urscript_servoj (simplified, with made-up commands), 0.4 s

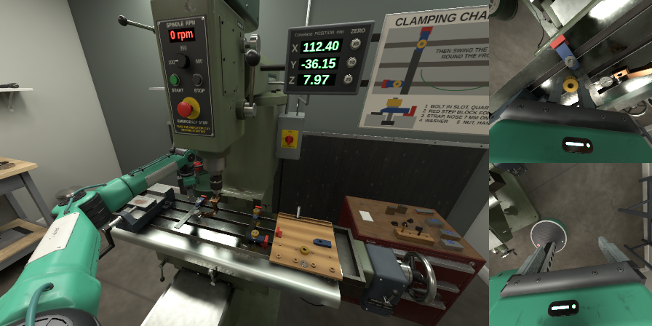R joints 162 71 -124 110 -57 115 -140, 393 -422 380, 0 0 -100, 0 -100 0, 110. L joints 68 68 -59 71 79 -97 148, 595 639 61, -1 0 -100, -53 -85 1, 29. Torso joints 676. Base. Head 32 24. Camera 133 50 551, 77 48 -41, 53 -85 0
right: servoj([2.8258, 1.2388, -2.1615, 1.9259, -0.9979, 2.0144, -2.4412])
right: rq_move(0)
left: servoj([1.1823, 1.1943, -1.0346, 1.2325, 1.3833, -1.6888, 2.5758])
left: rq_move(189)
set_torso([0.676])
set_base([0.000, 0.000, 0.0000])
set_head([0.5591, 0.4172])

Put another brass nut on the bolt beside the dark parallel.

left: servoj([1.1964, 1.1603, -1.0325, 1.1969, 1.3614, -1.6916, 2.5960])
left: rq_move(254)
set_base([0.000, 0.000, -0.0002])
